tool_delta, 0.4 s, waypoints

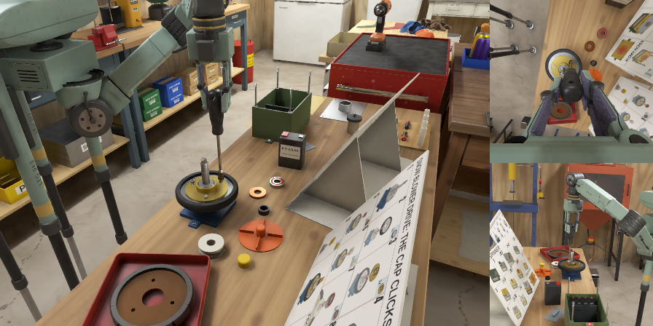R -69 288 726, 1 100 1, 99 -1 -16, 31. Base. Camera 570, -1 53 85, 100 2 0

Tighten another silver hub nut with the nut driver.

R499503504500498610491 B500500500
